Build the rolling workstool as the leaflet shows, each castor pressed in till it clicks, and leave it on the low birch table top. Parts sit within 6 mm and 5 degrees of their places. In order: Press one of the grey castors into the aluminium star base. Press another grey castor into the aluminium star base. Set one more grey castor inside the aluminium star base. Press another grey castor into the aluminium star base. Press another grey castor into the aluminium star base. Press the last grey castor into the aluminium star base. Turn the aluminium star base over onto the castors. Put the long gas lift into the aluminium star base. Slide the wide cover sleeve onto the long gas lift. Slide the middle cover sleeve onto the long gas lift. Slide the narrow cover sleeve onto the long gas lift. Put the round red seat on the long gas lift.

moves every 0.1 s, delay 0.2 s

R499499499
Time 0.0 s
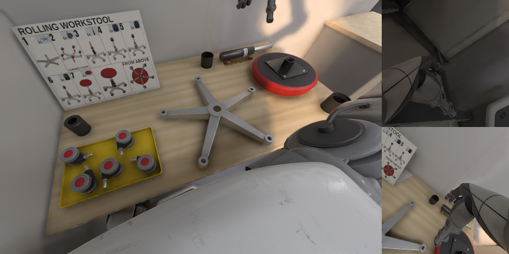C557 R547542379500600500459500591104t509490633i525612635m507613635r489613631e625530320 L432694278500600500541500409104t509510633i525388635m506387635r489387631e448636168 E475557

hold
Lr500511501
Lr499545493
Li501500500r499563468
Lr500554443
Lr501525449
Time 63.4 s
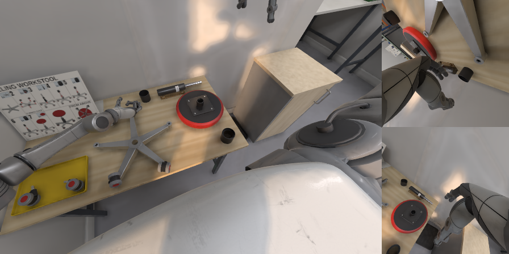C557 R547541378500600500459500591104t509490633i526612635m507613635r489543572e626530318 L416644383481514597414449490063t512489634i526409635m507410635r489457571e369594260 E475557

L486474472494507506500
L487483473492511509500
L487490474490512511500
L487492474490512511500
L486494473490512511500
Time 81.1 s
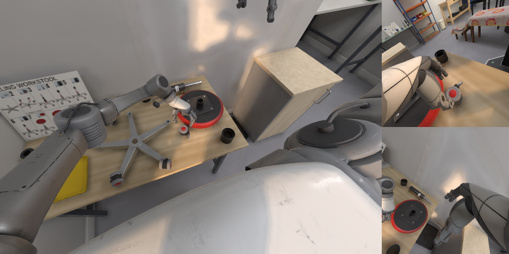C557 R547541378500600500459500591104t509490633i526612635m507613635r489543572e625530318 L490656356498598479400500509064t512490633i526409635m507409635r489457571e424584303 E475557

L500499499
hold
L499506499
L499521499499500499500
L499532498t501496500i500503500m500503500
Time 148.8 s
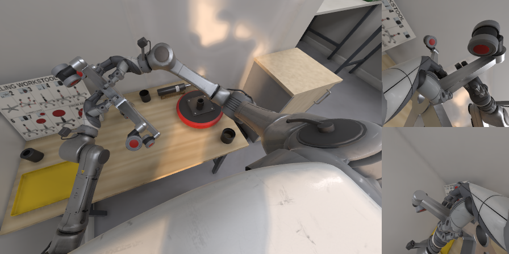C557 R423582350435525429427502568043t514522634i525581635m506581635r489544571e548607339 L424599351576479562564500423029t515473634i524428635m510427635r489453560e406638217 E475557

Rt501504500i500496500m500495500 Lt508447471
Rt501504500i500496500m500495500 Lt508447471
Rt501504500i500496500m500495500 Lt508447471
Rt501504500i500496500m501500500 Lt508447471
Rt501504500i500496500m500501500 Lt508447471
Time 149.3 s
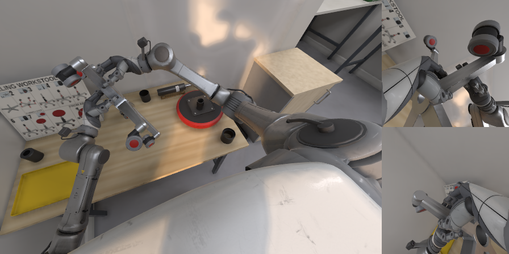C557 R423582350435525429427502568031t515527634i525574635m506574636r489544571e548607339 L424599351576479562564500423029t515473634i524428635m510427635r489453560e405638216 E475557

Rt500499500i500498500 Lt508447471
Rt502520494i499490497m499488496r500500499 Lt508447471
Rt505539483i498480493m499478491r500500497 Lt508447471
Rt508552470i497472488m499472486 Lt508447471
Rt507551471r500500497 L501495499500500500500t508447471
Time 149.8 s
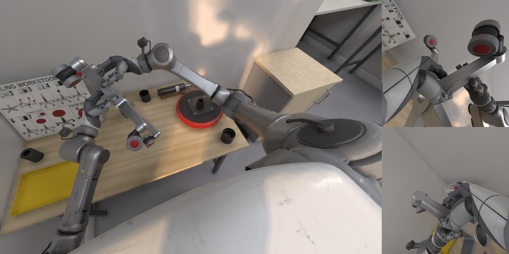C557 R423582350435525429427502568025t515530634i525571635m506573635r489544570e548607339 L424599351576479562564500423029t515473634i525428635m510427635r489453560e406638216 E475557

Rt507551470m499472486r500500497 Lt508447471
R503498499501500499500t507551471i492473489r500500497 L504496500501501499500t508447471
R510500504503503497500t508551470r500501497e508497503 L513498506502504496500t508447471
R518501509504507495500t508551470r500501497e519493506 L523500514504508494500t508447471
R523503512505509493500t508551470r500501497e525488508 L529502518505510493500t508447471
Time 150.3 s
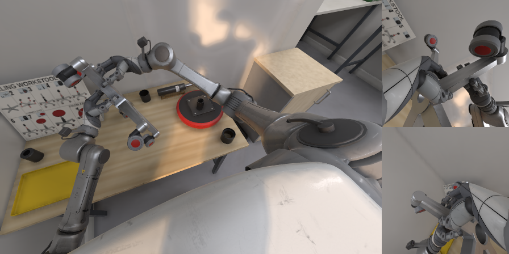C557 R424582350434527430428503569023t515532634i529570635m508572635r489544565e548606340 L424599352576478562563500422029t515473634i525428635m511427635r489453560e406638217 E475557

R523505513505509492500t508551470i494472488r500501497 L529503519505510492500t508446471
R522508513505509492500t508551470 L527506519505510492500t508447471
R521511513505509492500t508551470r500501498 L526509519505509493500t508447471
R520516514505508492500t508551470r500501499 L526513520505509493500t508446471
R519520514505508493500t508551470 L523519519504508493500t505457482i498521493m496520492
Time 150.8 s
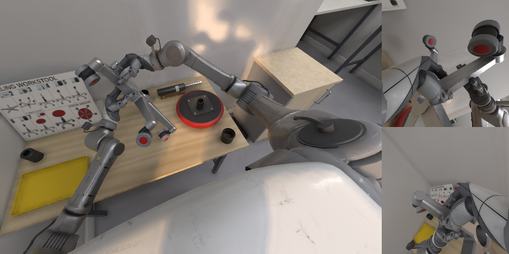C557 R435586358428542445441506581023t516532634i519571635m507572635r489546561e561600343 L439603361581462545548499412029t515473634i524428635m510427634r489453560e399634228 E475557

R514524510503506494500t508551470 L518523514503506495500t501484496i500507498m498507498
R509523505502504496500t507551470 L512522508503504497500t500501500i500499500m501500500
R503514500t507551470 L506512503
Rt507552470m498473487 Li500499500m501499500
Rt507553469i503474489m498475488 Lt500500499i500499500
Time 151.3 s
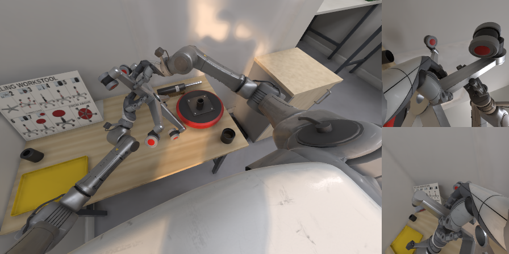C557 R442599365427552456452505587024t515531634i519570634m507571635r489546560e571599342 L448615368581451532538501407033t514476634i525427635m510426635r489453560e395627245 E475557

Rt507554469i503475490 Lt500502500i500497500m500497500
R501495499t507554468 Lt499506499i500493500m499493500r500502503
Rt507554468i497478491 Lt499508500i500490500m499489500r500503507
Rt507554468 L500500499t499508500i501489500m498489500r500503507
Rt507554468 L499501499t499504500i501493500m498495500r500501507
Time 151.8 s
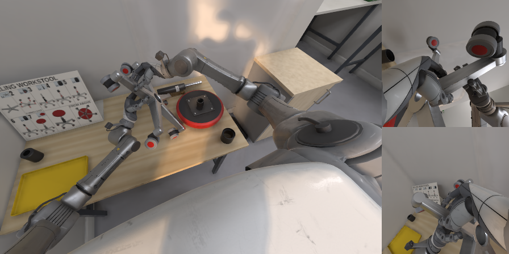C557 R442600365426552457452504588024t515529634i527568634m503570635r489546560e571600341 L448615369581451533538501407042t514479634i525421635m510420635r489454562e396627246 E475557

R500496499t507554468 Lt500501500i501498500
Rt507554468 Lm499502500r500500503
Rt507554468
Rt507554468
Rt507554468 L491504494
Rt506554468i496477491 L475513488
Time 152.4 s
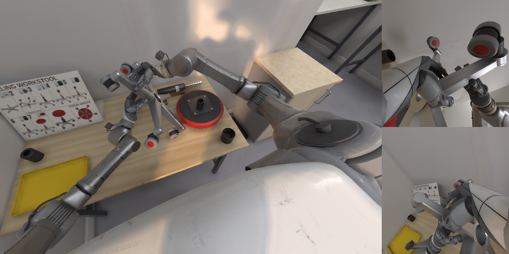C557 R442600366426552457452504588024t515529634i526568634m503570635r489546560e571600341 L448616369581452533538500407054t513485634i526414635m508414635r489456571e396627246 E475557

Rt506554468 L461514482499500501500m499500500
Rt506554468 L454506478499500503500
Rt506554468 L453494477498500504500
Rt506554468 L453484477498500505500r500500501
Rt506554468 L454478477498500505500
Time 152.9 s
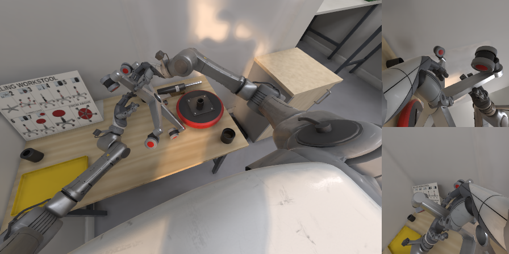C557 R442600366426552457452504588024t515529634i526568634m503570635r489546560e571600341 L433621362582454534538500407054t513485634i526414635m507414635r489456571e386623240 E475557

Rt506554468 L456475478498500505500
Rt506554468 L457472479499500504500
Rt506554468 L457471479499501504500
R494500495500500496500t506554468i495477490m503474487 L458470479499501504500
R479506489502500491500t506554468e474493510 L459469479499500504500
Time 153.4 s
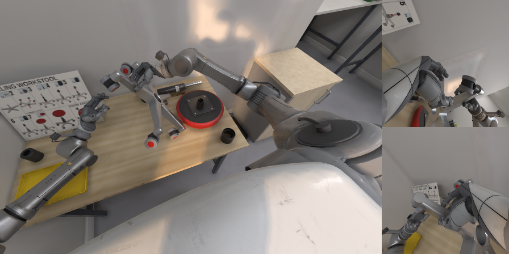C557 R442600366426552457452504588024t515529634i526568634m503570635r489546560e572600341 L408610351586463536539499408054t513485634i526414635m506414635r489456572e367608226 E475557

R469513485504500487500t505554468e462491513 L459469480498500504500
R466519484505500485500t505555468e458489512 L459469481498500504500
R467521485505500484500t505555468e456488510 L460467481499500505500
R469522485504500485500t505555468 L462466481498501505500
R472524485504501485500t505555468i500477491 L464467482497501506500
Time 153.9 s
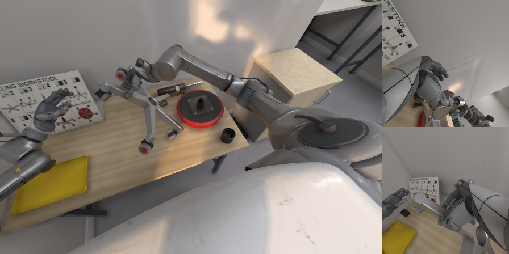C557 R430606361436566462453505588024t515529634i522568634m500570635r489546560e559597346 L385594341588471537538499408054t513485634i526414635m506414635r489456572e353586216 E475557

R474527486504501485500t504555468m505473486 L468469483497501508500
R474528487504501485500t504555468 L478477487498500507500
R475529487505501485500t504554468 L491488494
R477530488506500485500t503554469i497476490m501474488e454495491
R479532489506500486500t503554469 L502499500
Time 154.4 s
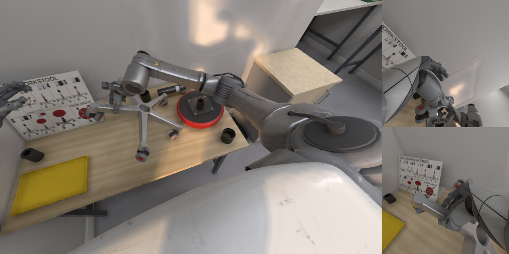C557 R414623353456584470454508589024t515530634i525568635m504571635r489546560e535593347 L366580333591484537538499407054t513485634i526414635m506414635r489456572e348564208 E475557

R481533490505500486500t503553469m500475488
R482533490506500486500t503553469e456483489
R484535491506500487500t503553469e454474490
R486536492506499487500t503553469e453474485
R489535495506499487500t503553469e455487476
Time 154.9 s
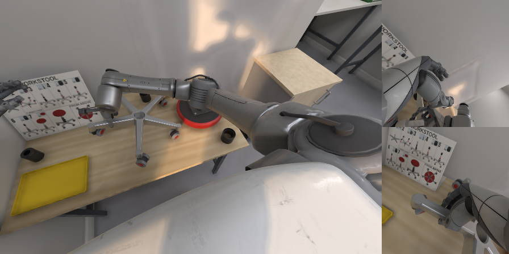C557 R402643348481596480458510590023t515530634i526568635m507571635r489546560e512589342 L365579333591484537538499407054t513485634i526414635m506414635r489456572e348564208 E475557

R491533496506500488500t503553469e459498469
R495524497504500491500t503553469e469499474
R500509498502500496500t503553469i495475489
Rt503553469
Rt503552469
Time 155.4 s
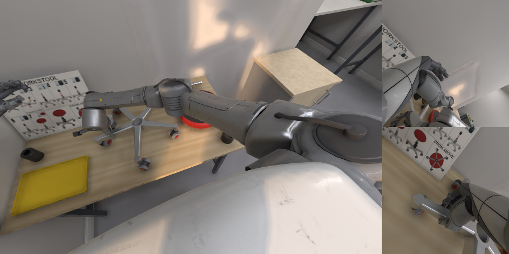C557 R397663345504599490460511591023t515530634i526568635m507571635r489546560e490582330 L366579333591484537538499407054t513485634i526414635m506414635r489456572e348564209 E475557

Rt503553469
Rt503553469
Rt503553469
Rt503553469 L502498500
Rt502553469
Rt502553469 L502498500
Rt502553469
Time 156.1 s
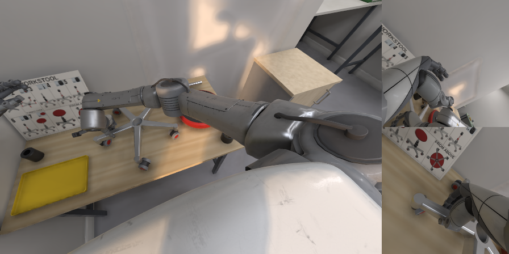C557 R396663346504600491459510591023t515531634i521569635m507571635r489546560e489582330 L366579333591484537538499407054t513485634i526414635m506414635r489456572e348564209 E475557

Rt502553469
Rt501543480i500480492m499480491
R502502500t499516496i501493498m500493498
R502503500t500499500i500501500m500500501e496498496
Rm500501500
R503503499t500500499i499501500
Ri499501500m500501499
Rt500499500i499503500m500503500
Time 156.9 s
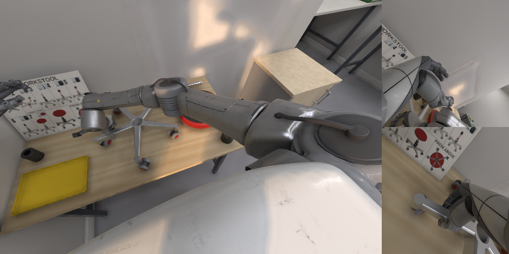C557 R396664346504599491460510591028t515527634i522570635m507572636r489546560e488581330 L366579333591484537538499407054t513485634i526414635m506414635r489456572e348564209 E475557

Rt499494500i500508500m499507500r500499503
Rt498490500i502512500m499509500r500499506
R502499500t498491500i502513500m500510500r500499506
Rt499494500i503509500r500499506
R502499500i503503500m500503500r500499505
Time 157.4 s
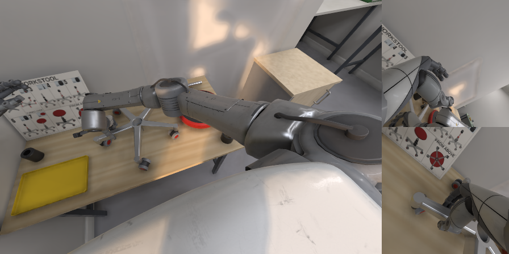C557 R396664345504599490460510591044t514520634i522581635m507581635r489545565e489582330 L366579333591484537538499407054t513485634i526414635m506414635r489456572e348564209 E475557

Rm500500499r500499504
Ri501498500m500499499r500499502
Rm500499500
R501489500t500501500
R500472502
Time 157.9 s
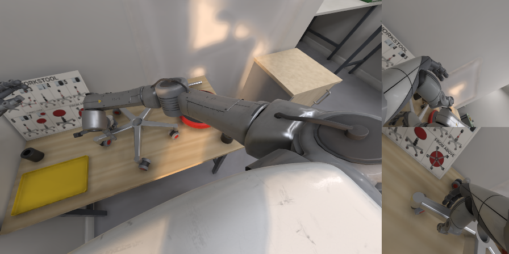C557 R397664346504599490460511591053t513516634i526585635m507585635r489544571e489582330 L366579333591484537538499407054t513485634i526414635m506414635r489456572e348564209 E475557

R500461503
R500459504
R500469502
R500485501
hold
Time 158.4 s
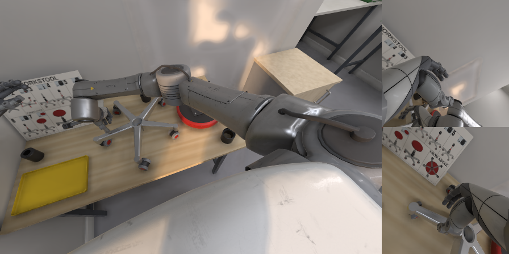C557 R396648347504599491460510591052t513517634i525585635m507584635r489544571e490574335 L366579333591484537538499407054t513485634i526414635m506414635r489456572e348564209 E475557

hold
hold
R502499499 B503497499
B511490496
B522480492
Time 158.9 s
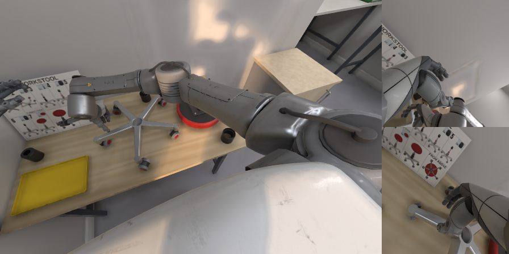C557 R396647347504599490460511591052t513517634i525585635m507584635r489544571e490572336 L366579333591484537538499407054t513485634i526414635m506414635r489456572e348564209 E475557

B532471489
B539464486
B541462485
B539464486
B533469488
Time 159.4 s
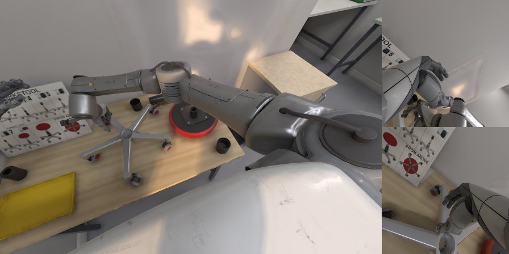C557 R396647348504599490460511591052t513517634i525585635m507584635r489544571e489572333 L366579334591484537538499407054t513485634i526414635m506414635r489456572e347564205 E475557

L500498494500500500500 B524478492
B512489496
hold
L500498496
hold
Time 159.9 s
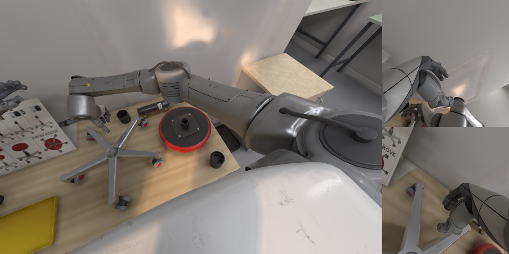C557 R395647346504599490460511591051t513517634i525585635m507584635r489544571e489572334 L365579332591484537538499407054t513485634i526414635m506414635r489456572e347563206 E475557

hold
hold
hold
hold
hold
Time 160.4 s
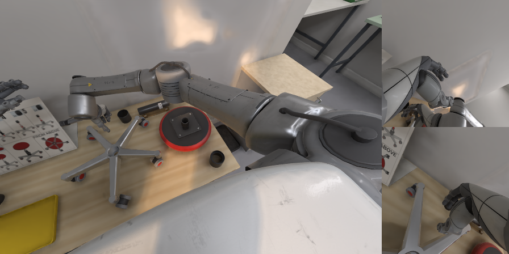C557 R396647347504599490460511591051t513517634i525585635m507584635r489544571e490572335 L366579333591484537538499407054t513485634i526414635m506414635r489456572e348564208 E475557

hold
hold
E510498
E535493
E568486
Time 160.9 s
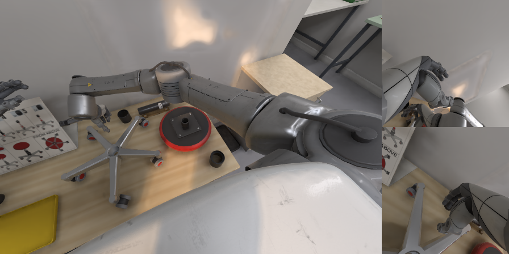C557 R396647347504599490460511591051t513517634i525585635m507584635r489544571e490572336 L366579333591484537538499407054t513485634i526414635m506414635r489456572e348564209 E475557

E598479
E615476
E614476
E596480
E563487
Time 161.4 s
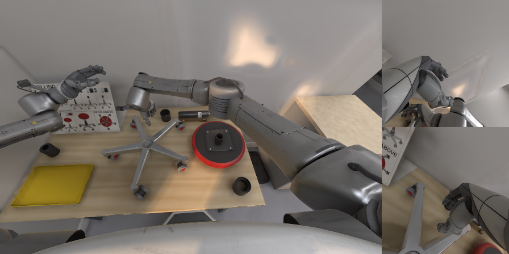C552 R453648378500599489502511599051t513517634i525585635m507584635r489544571e534573328 L420580378599484496495499400054t513485634i526414635m506414635r489456572e352565273 E500552

hold
hold
hold
hold
hold
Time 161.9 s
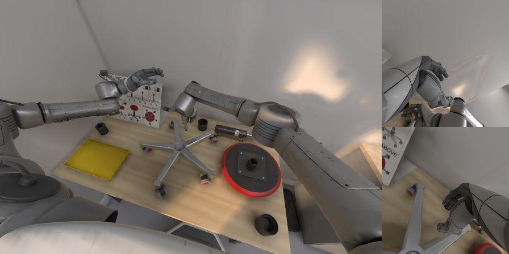C549 R496649384497599490529511595051t513517634i525585635m507584635r489544571e559575314 L464581393594484468468499405054t513485634i526414635m506414635r489456572e369566311 E516549

hold
R520496500502500502500t500499500i500501500m500502500
R540493501504500504500t499495500i500505500m500505500
R552493502504500505500t499492500i500508500m500508500
R554494503503500504500t498490500i500509500m500509500
R553495503502501503500e545502488
R553496503502501503500
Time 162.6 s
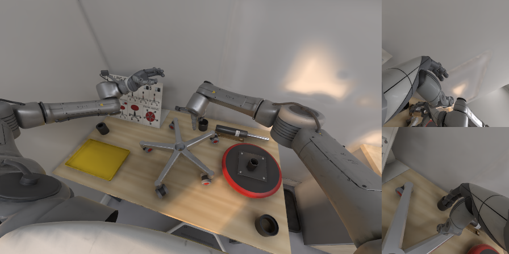C549 R510647385492600495529507595060t512513634i526589635m507589635r489544571e576574312 L464581394593484468468499405054t513485634i526414635m506414635r489456572e369566312 E516549

R553497503502500503500t500499500
R554498504502500503500
R554500504502500504500
R553501504503500504500
R553503503503500503500
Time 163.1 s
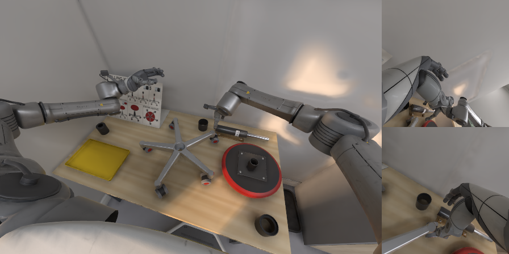C549 R539646388487599499530505595073t511506634i526595635m507595635r489544571e600573304 L464581394594484468468499405054t513485634i526414635m506414635r489456572e369566312 E516549

R553506503503500503500
R552511504503501504500
R549517504503501505500e516517481
R537525503503500505500
R524529502503500503500
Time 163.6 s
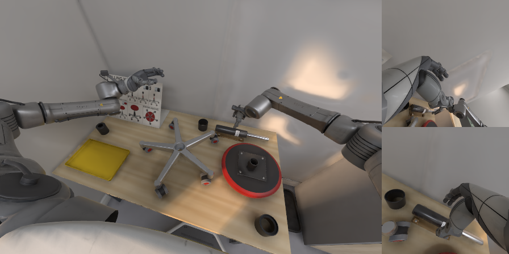C549 R567649391480598504529502596073t511506634i526595635m507595635r489544571e616575293 L464581394594484468468499405054t513485634i526414635m506414635r489456572e369566312 E516549

R512520501502501502500
R503507499
hold
R500499498
hold
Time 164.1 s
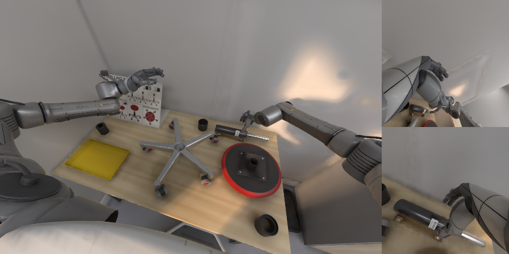C549 R579660392475596507530500595073t511506634i526595635m507595635r489544571e618583288 L464581394594484468468499405054t513485634i526414635m506414635r489456572e368566312 E516549

hold
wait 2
R499498499
hold
R500499499
hold
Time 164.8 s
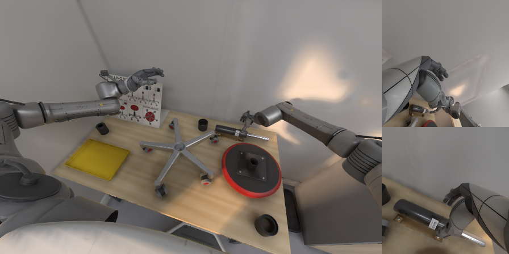C549 R578660392475597508530500595073t511506634i526595635m507595635r489544571e618583288 L464581394593484468468499405054t513485634i526414635m506414635r489456572e369566312 E516549

hold
R496514499
R492529500
R492532500
R494526500t500502500i500497500m500498500
R495523499t501505500i500494500m500495500
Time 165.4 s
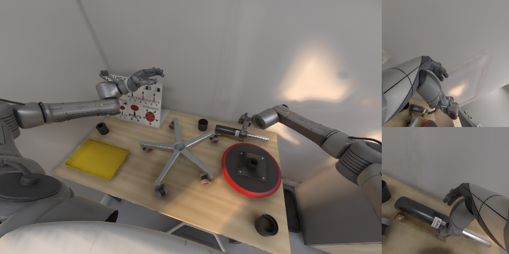C549 R576666393475596507530500595073t511506634i526595635m507595635r489544571e614586289 L464581394594484468468499405054t513485634i526414635m506414635r489456572e368566312 E516549

R495520499i500494500
R497512499t501505500i500494500m500495500
Rt501505500i500495500m500495500
Ri500495500m500495500r500500501
Rt501504500i500495500m500495500
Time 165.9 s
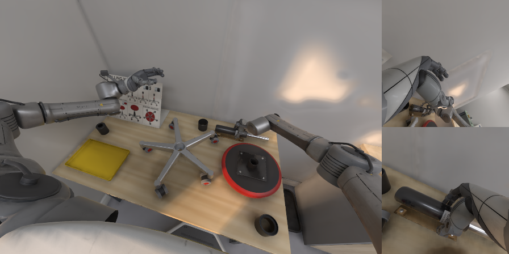C549 R574678393475597508530500595062t512511634i525588635m507590635r489544570e608593291 L464581394594484468468499405054t513485634i526414635m506414635r489456572e369566312 E516549

Rt501504500i500495500m500495500
Rt501504500i500496500m500495500
R500500498500499500500t501504500i500501500m500495500
Rt501504500m500499500
Rt501504500
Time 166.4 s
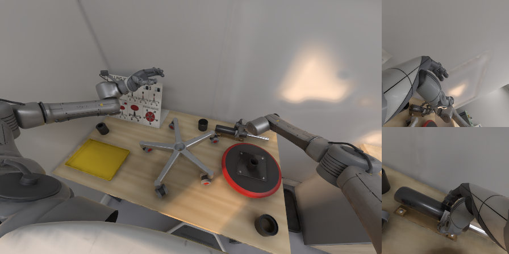C549 R574678393475597508530500595049t513517634i526582635m507583635r489543570e608593291 L464581394593484468468499405054t513485634i526414635m506414635r489456572e369566312 E516549

Rt500510499i500494500m500494499
Rt503531492i499483497m499483495r500500498
Rt506549480i497473493m499473489r500500497
Rt507553476i497472492m499472488r500500497
Rt507554474i497470491m499470487r500500497
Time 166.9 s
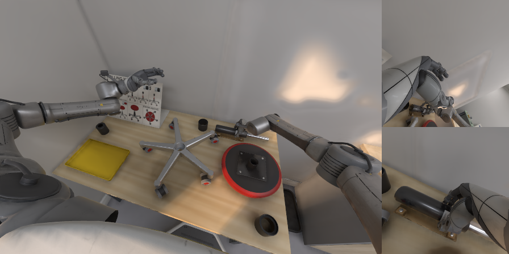C549 R574678393476597507529500596043t514521634i526581635m507580635r489544570e608593291 L464581394593484468468499405054t513485634i526414635m506414635r489456572e369566312 E516549

R500496498t507554474r500500497
R498479498t507553474r500500497
R495459497t507554474r500501497
R491445496500503503500t507554474r500501497
R489442494498505507500t507554474r500501497
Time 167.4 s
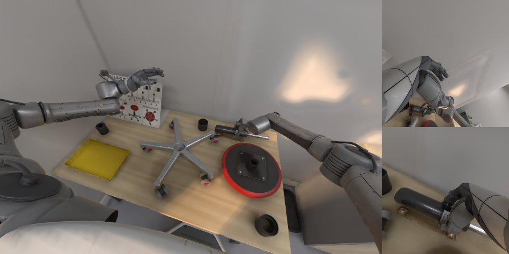C549 R573674392475597507529501596042t514522634i526580635m507580635r489544565e609591290 L464582393594484468468499405054t513485634i526414635m506414635r489456572e368566311 E516549

R489451494496507510500t507554473m499471488
R490463495495509513500t507555473r500501498e505495498
R490471495494511515500t507554474e502501498
R491474494494511515500t507554474r500502499e502500499
R490475493494510514500t507554473e502498500
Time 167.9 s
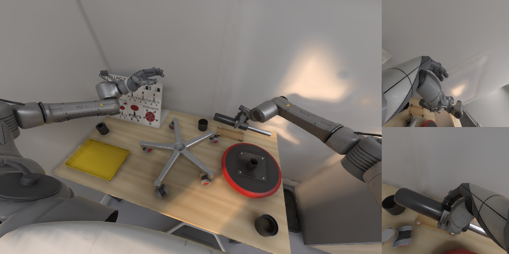C549 R567652390461592505541512591042t514522634i526580635m508580635r489545561e617582289 L464582394593484468468499405054t513485634i526414635m506414635r489456572e368566311 E516549

R489476493493510514500t507554473e500498501
R488477493493511514500t507554473e500498501
R488478492493511513500t507554474
R487479491492510513500t507554474m497470487
R487479492492510513500t507554474
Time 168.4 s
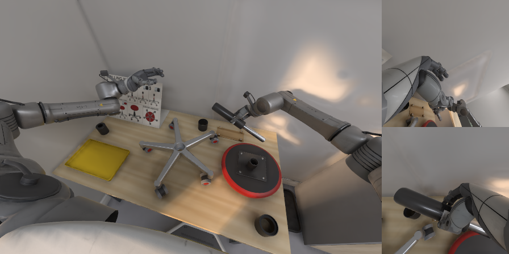C549 R559640387439579505552535578042t514522634i527580635m508580635r489547560e619581288 L464582393593484468468499405054t513485634i526414635m506414635r489456572e368566311 E516549

R486481491492510512500t507554474
R485482490491510512500t507554473
R484482490491510513500t507554473
R484483490490510512500t507554473
R484483490490510511500t507553474
